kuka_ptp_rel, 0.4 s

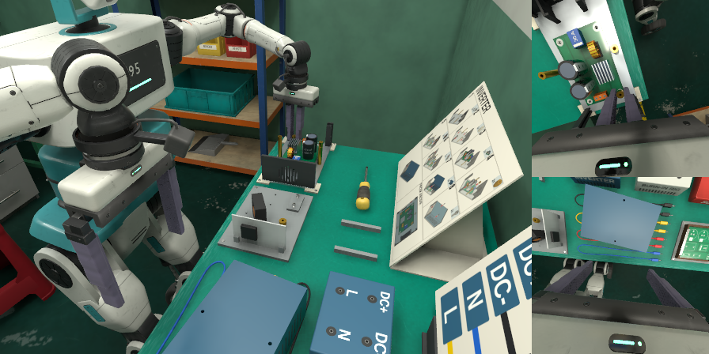R joints 122 65 -102 122 -70 97 -123, 356 -277 208, 0 0 -100, 0 -100 0, 128. L joints 77 89 -87 117 -95 82 -70, 344 430 38, 0 0 -100, -99 14 0, 17. Torso joints 323. Base. Camera 647 -531 579, -32 76 -57, 93 37 -3

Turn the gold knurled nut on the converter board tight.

L: PTP_REL {A1 -0.98, A2 -0.03, A3 0.96, A4 -0.11, A5 0.07, A6 0.00, A7 14.91}
L: GRIP(31.9)
